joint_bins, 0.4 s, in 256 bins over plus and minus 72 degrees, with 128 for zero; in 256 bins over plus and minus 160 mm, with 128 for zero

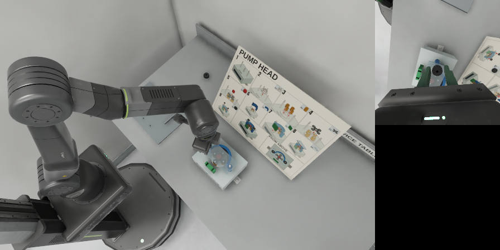R joints 24 37 86 0 57 -138, 488 -258 130, 0 1 -100, 91 42 0, 34. Torso joints 487. Camera 347 -483 941, 16 37 -91, 72 -68 -15

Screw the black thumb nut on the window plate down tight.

128 128 128 128 128 83 31 128
